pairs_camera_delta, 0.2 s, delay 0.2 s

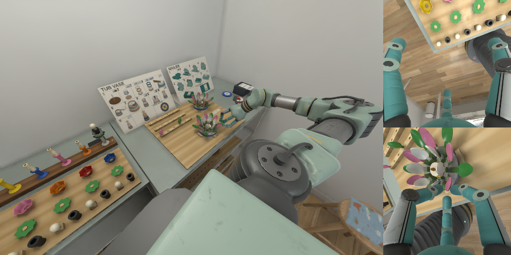R 188 -33 751, -53 44 72, 77 61 20, 15, tips 0 -17 146, 13 8 146, -13 7 146. L -622 199 188, 0 71 70, 63 -54 55, 142, tips 0 82 147, 71 -41 147, -71 -41 147. Base. Head -51 45. Camera 615, 0 -71 -70

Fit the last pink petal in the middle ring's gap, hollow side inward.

R: position x=-82 y=-14 z=-28 rotation rx=-10.6 ry=+6.6 rz=+1.0 grip=+3 thumb thumb_x=+0 thumb_y=+0 thumb_z=+0 index index_x=+2 index_y=+1 index_z=+1 middle middle_x=-2 middle_y=+2 middle_z=+1 | L: position x=-1 y=+0 z=+1 rotation rx=+0.0 ry=+0.1 rz=+0.0 | base forward=+0 left=+0 turn_left=+0.0
